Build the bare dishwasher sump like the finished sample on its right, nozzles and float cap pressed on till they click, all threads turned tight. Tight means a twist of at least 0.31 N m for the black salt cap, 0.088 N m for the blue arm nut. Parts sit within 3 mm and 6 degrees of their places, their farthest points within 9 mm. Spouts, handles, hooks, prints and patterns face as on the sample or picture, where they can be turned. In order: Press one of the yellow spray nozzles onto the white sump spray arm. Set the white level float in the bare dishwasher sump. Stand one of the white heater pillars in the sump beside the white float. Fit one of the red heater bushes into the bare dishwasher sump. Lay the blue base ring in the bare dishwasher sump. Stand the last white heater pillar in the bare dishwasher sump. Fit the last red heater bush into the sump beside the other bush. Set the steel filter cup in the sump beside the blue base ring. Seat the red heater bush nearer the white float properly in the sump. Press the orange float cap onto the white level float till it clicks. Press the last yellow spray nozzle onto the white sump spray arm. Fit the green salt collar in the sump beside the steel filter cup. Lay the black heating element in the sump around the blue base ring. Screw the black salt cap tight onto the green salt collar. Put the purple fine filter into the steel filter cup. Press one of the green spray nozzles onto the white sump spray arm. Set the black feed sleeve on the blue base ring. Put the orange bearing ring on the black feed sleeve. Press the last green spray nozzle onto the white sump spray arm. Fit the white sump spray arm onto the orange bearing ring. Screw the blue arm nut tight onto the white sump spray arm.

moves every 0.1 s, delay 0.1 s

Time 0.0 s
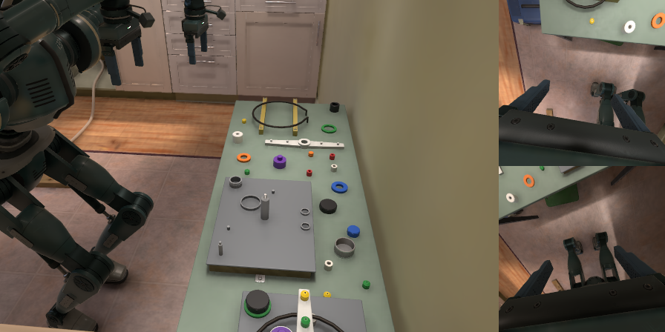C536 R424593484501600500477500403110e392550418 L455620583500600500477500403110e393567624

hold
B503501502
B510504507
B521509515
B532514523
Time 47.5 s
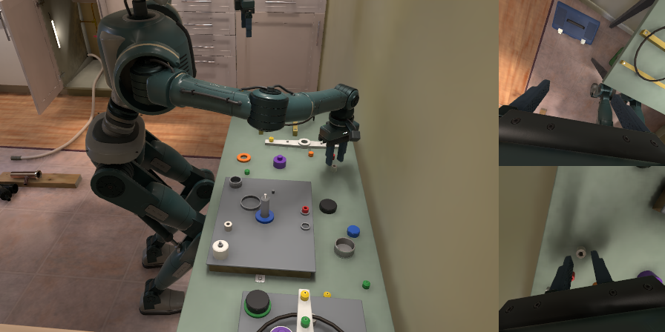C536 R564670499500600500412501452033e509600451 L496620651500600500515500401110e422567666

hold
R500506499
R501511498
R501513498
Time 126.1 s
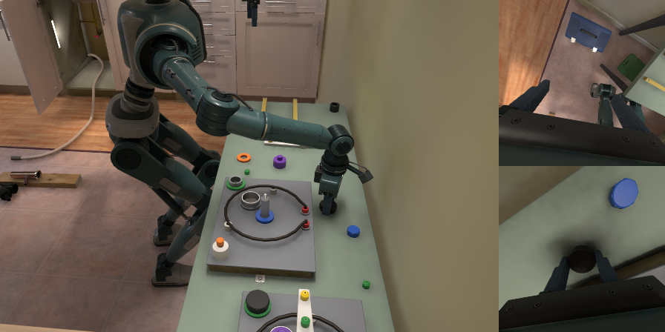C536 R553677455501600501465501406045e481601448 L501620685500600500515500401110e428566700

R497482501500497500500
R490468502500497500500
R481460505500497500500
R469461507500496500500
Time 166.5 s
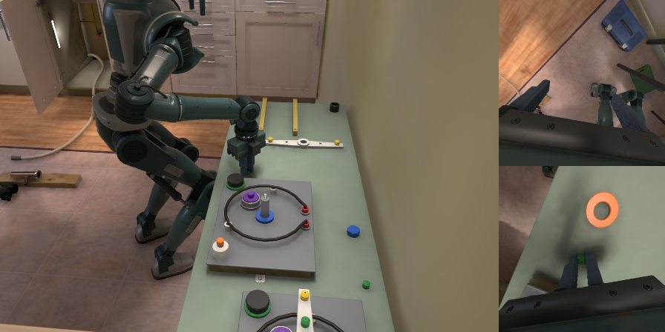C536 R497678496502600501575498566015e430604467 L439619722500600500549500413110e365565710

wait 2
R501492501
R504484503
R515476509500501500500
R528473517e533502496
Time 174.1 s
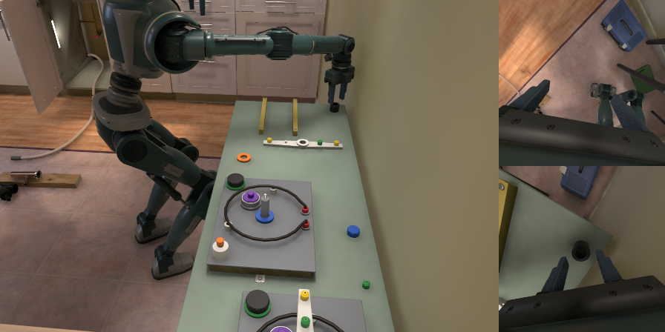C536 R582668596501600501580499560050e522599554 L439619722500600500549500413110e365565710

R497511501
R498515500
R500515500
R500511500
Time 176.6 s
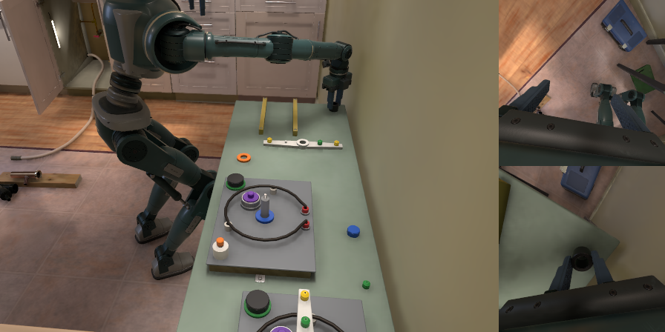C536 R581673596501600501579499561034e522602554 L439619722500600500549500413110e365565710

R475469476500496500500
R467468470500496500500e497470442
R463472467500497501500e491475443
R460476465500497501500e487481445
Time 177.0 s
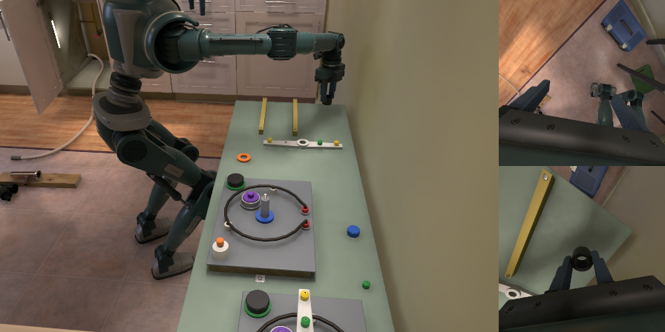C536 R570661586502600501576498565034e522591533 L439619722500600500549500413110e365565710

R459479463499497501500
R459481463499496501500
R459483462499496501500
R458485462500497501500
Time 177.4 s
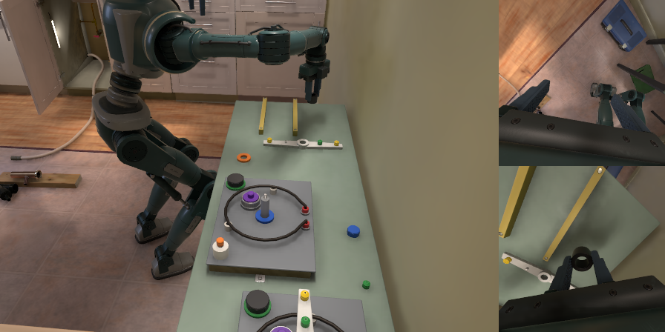C536 R552652572502600501572498569034e515585511 L439619722500600500549500413110e365565710

R458486462500497501500
R458486462500496501500
R458487462499496501500
R458488463499497501500
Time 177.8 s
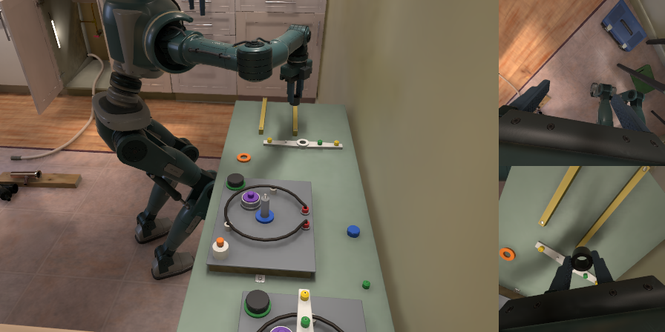C536 R535647556502600501569498573034e502588491 L439619722500600500549500413110e365565710

R461489465500497501500
R470491473500496501500
R480493482
R491496491499498501500
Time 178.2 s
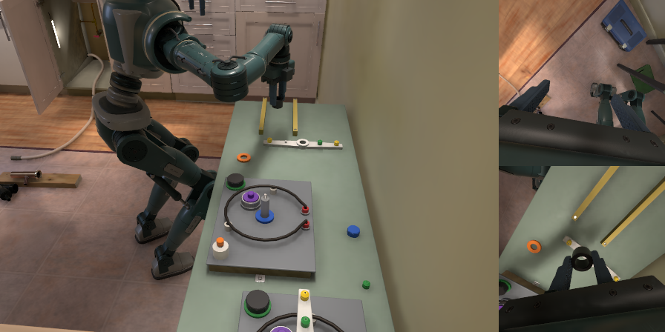C536 R520643544502600501565498576034e487595478 L439619722500600500549500413110e365565710

hold
R500500499
hold
hold
B500497498
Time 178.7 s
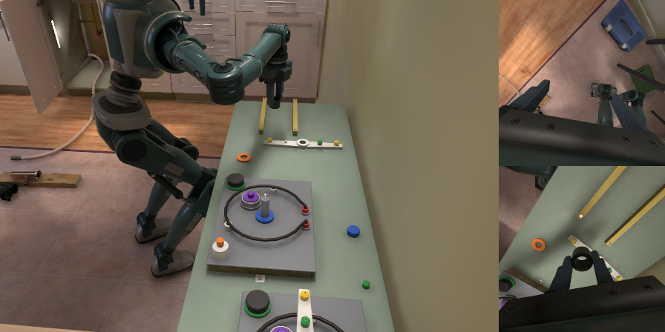C536 R519642542501600501564499576034e485596476 L439619722500600500549500413110e365565710

B499494495
B498489492
B498485488
B497480485
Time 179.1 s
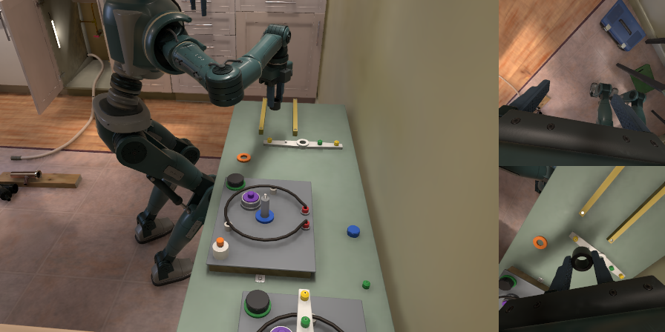C536 R519642539501600500565499576034e484596473 L441619720500600500548500412110e367565709

B497476482
B496472479
B495470477
B494467475
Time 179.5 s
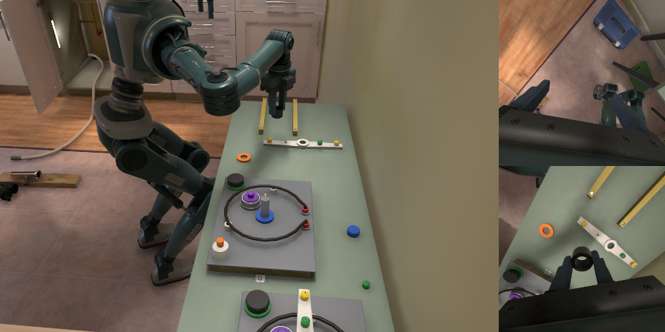C536 R520642524501600500569499572034e482596460 L452619709500600500544500410110e377565701

B494465473
B494463471
B494462470
B494461470
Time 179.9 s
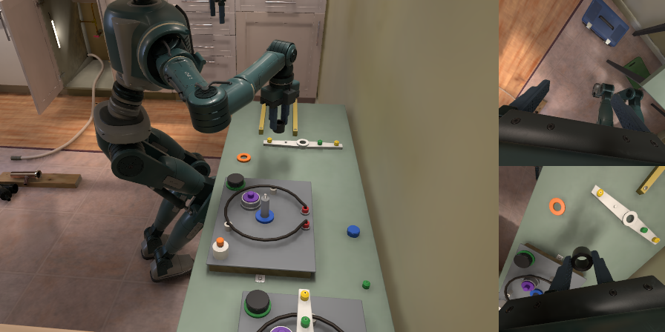C536 R520642502501600500575499567034e477596441 L466619691500600500537500407110e391565689

B494460470
B493461470
B493462471
B494464472
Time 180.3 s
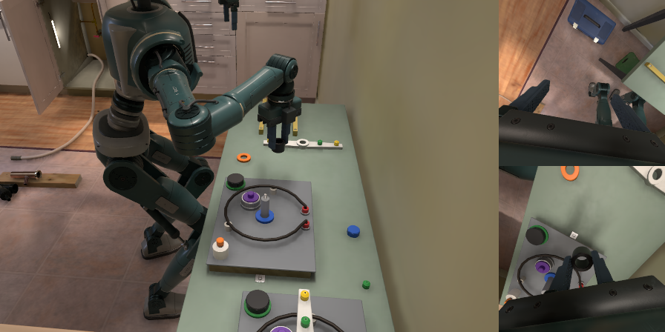C536 R518642476501600500580499560034e469596419 L481619669500600500528500404110e406565675

B495466474
B495468475
B495471478
B496474480
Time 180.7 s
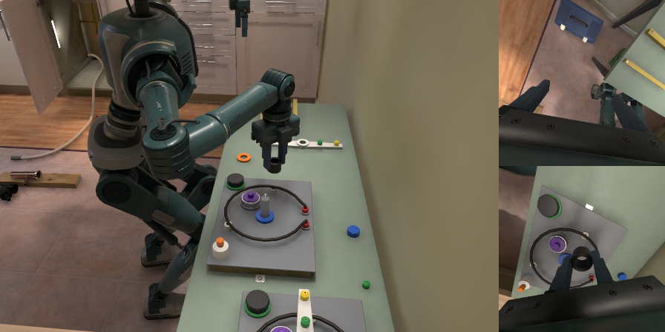C536 R514642454501600500585499553034e461596401 L492619650500600500521500402110e418565660

B497478483
B498482486
B498487490
B498491493
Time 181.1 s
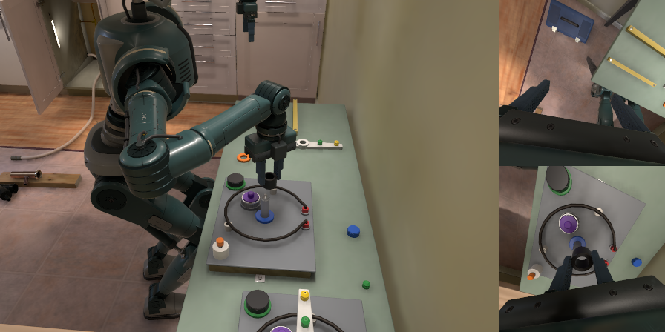C536 R510642439501600500587499549034e455596390 L498619636500600500516500401110e425565651

hold
hold
hold
hold
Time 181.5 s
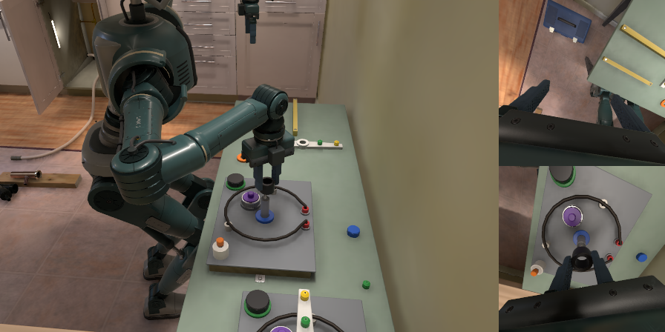C536 R509642436501600500588499548034e453596387 L500619633500600500514500401110e427565648

hold
hold
hold
R500500505500499500500
R499501509
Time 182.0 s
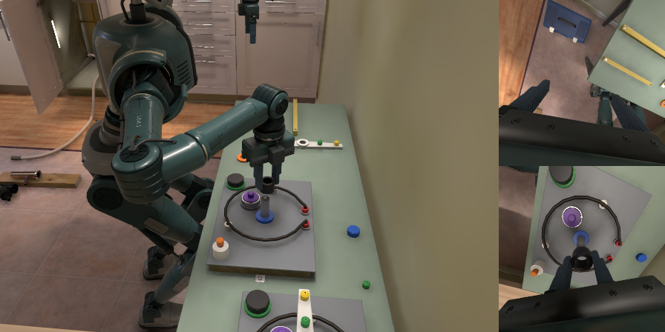C536 R509642436501600500588499548034e453596387 L500619633500600500515500401110e426565648

R499501508500499500500
hold
hold
hold
R499501497
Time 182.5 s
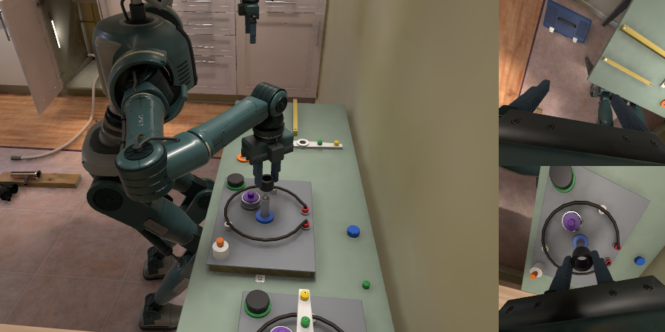C536 R509642439501600500587499549034e455595387 L500619633500600500514500401110e426565648

R498502494
R498506495
R499509498
R500510500
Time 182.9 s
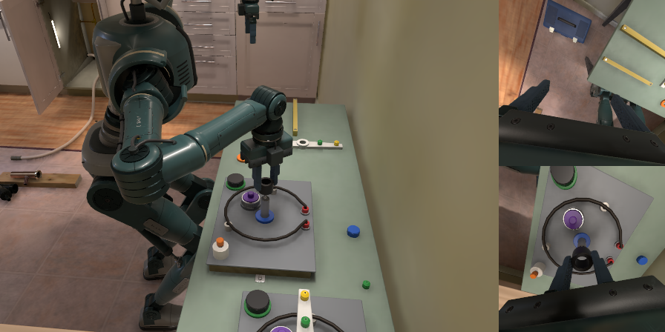C536 R508644437501600500587499549034e453596387 L499619633500600500514500401110e426565648

R500509500
R500511500
R500513500
R500516500
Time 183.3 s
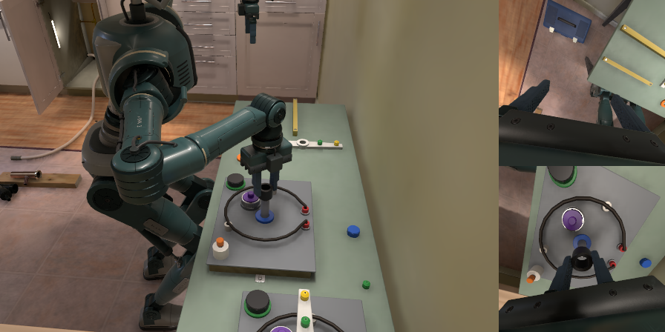C536 R508648437501600500587499549034e453596387 L500619633500600500515500401110e426565648

R500518500
R500520500
R500521500
R500520500
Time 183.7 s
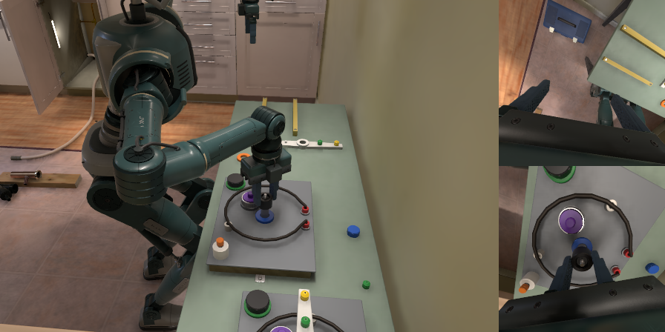C536 R508656437501600500587499549034e453597387 L500619633500600500514500401110e426565648

R500519500
R500514500
R500508500
hold
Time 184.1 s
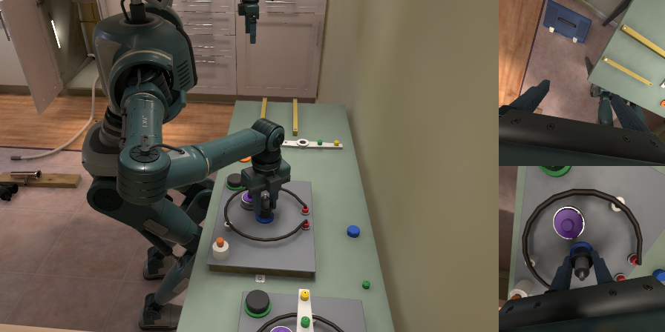C536 R508663437501600500587499549034e454597387 L500619633500600500514500401110e426565648

hold
hold
R500501500500500500511
hold
hold
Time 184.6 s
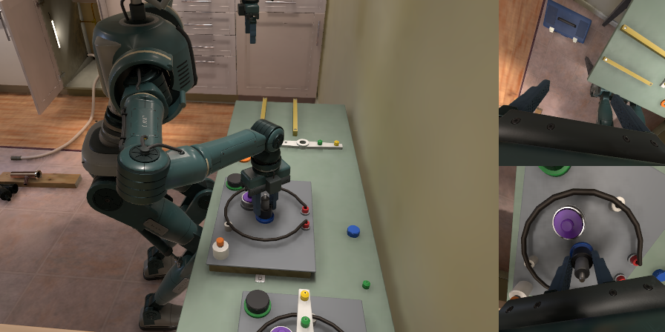C536 R508663437501600500587499549039e454597387 L499619633500600500514500401110e426565648

hold
hold
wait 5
R500491501
R500480501500499500500
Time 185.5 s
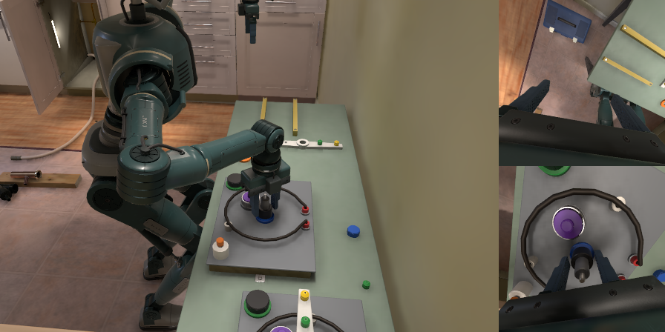C536 R508663437501600500587499549045e454597387 L500619633500600500515500401110e426565648

R500465505500497500500
R499456511500495500514
R497457525500494500500
R495468538500494500500
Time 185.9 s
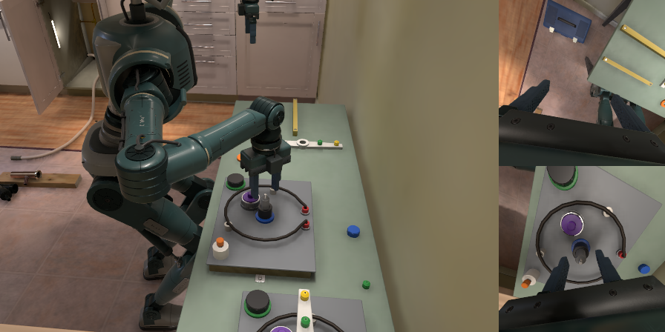C536 R508648440502600500585498553053e454596387 L500619633500600500515500401110e426565648

R493485549500493500500e540481513
R491501554500493500500
R491512555500494500500
R490520554501494501500
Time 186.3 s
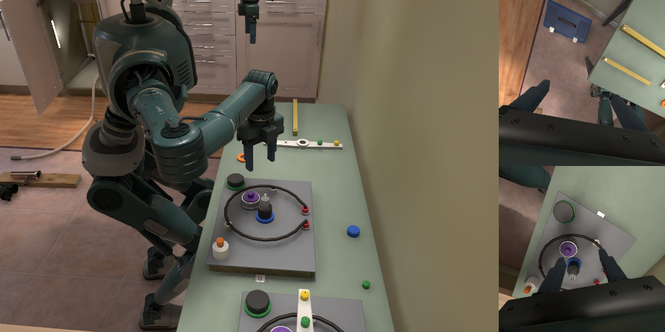C536 R505643461502600500579498561059e470589392 L499619633500600500515500401110e426565648

R490524552501494501500
R490526551501493500500e552495543
R490528551501493500500e550498548
R489529550501494500500
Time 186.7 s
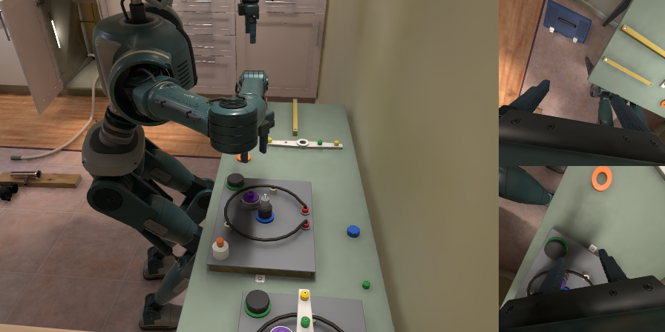C536 R501653482501600500573499568059e492585406 L500619633500600500514500401110e426565648

R489530549501494500500
R489530549501493500500
R489529548501493500500
R489527545501494500500e522516554
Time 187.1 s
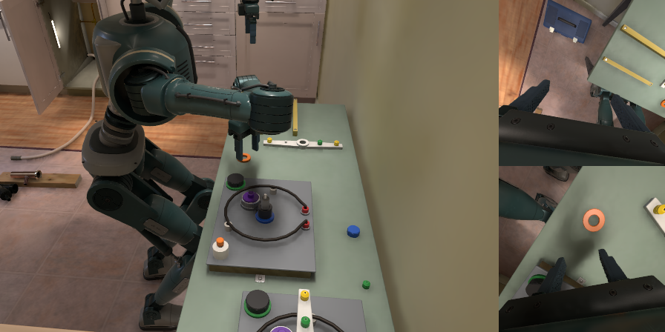C536 R497665502501600500566499575059e510588429 L500619633500600500515500401110e426565648

R491520535501494499500
R494513523500494499500
R497507511500496500500
hold
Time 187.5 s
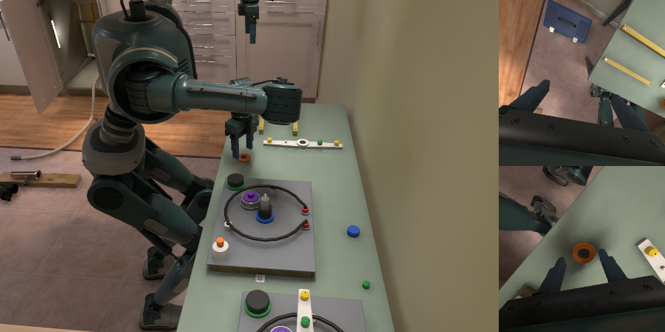C536 R494673515502600500560499580059e516594447 L499620633500600500515500401110e427564649

hold
hold
R501506498
R502511497
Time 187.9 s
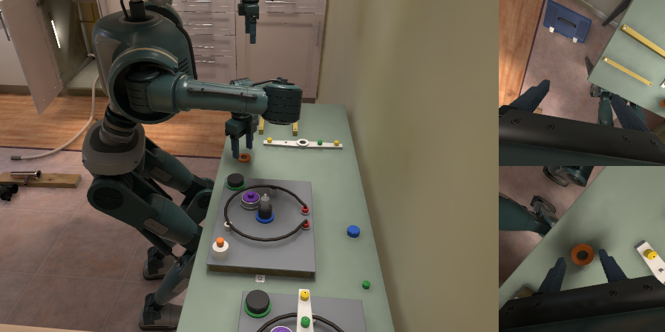C536 R494673515501600500559499580059e516595448 L499619633500600500515500401110e427564649

R502511498
R501507500
R501505500
R500504500
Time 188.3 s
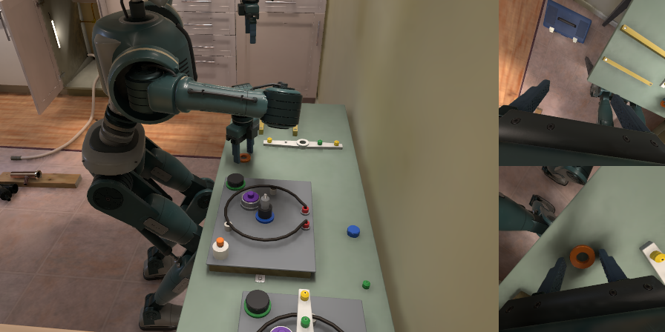C536 R494677515501600500559499580059e516597448 L500619633500600500515500401110e427564649

R500503500
hold
hold
R500500500500500500478
hold
